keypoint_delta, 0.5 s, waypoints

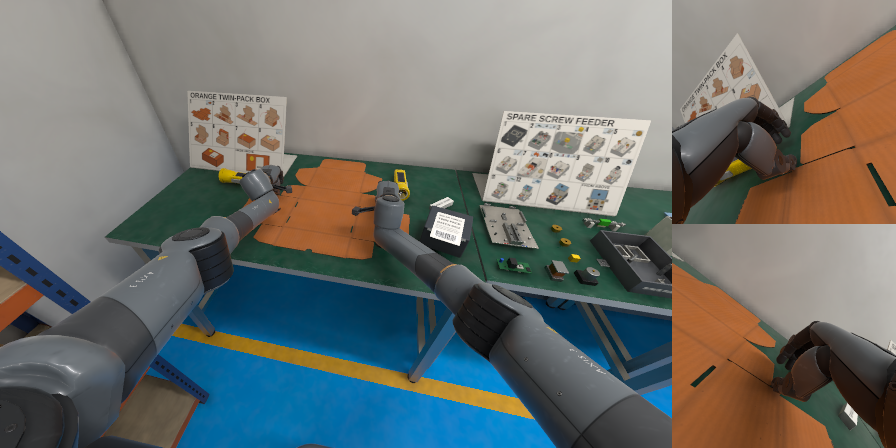R 157 529 686, 10 86 51, 17 -52 84, 22, tips 17 28 123, 25 66 124, 6 66 125, -14 66 121. L -215 530 776, -1 90 43, 2 43 -90, 29, tips 16 -26 123, 26 -71 125, 6 -71 125, -15 -72 121. Base. Head 9 43. Camera 1355, 0 68 73, 100 0 0

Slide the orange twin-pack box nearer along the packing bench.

R486503462499502494501497503t501495501i500500500m500499500r500500500 L484499463501503496500495510t501507502i500500500m500500500r500500500 B500500500 E501500
